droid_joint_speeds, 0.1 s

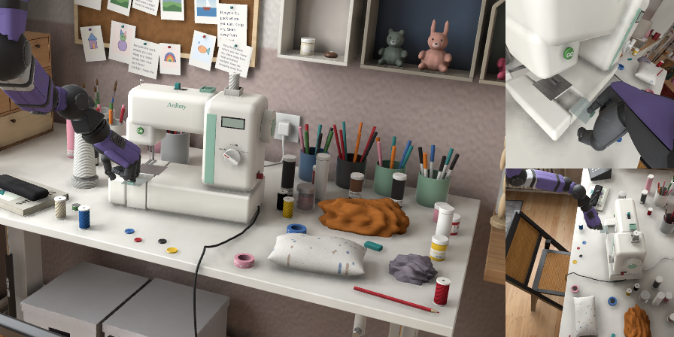R joints -11 -18 86 42 -40 61, 303 -90 895, 32 16 -93, 21 -97 -10, 15, tips 15 24 122, 15 72 123, 6 37 87, -9 31 78, -18 32 71. Torso joints 564. Base. Camera -1121 -622 1455, 93 15 -33, 17 -98 6

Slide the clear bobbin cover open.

[-0.32, -0.02, 0.13, 0.27, -0.11, -0.16, 0.84, 0.000, 0.000, 0.000, 0.000, 0.000, 0.000, 0.000, 0.000, 0.000, 0.000, 0.000, 0.000, 0.000, 0.000, 0.000, 0.000, 0.000, 0.000, 0.00]
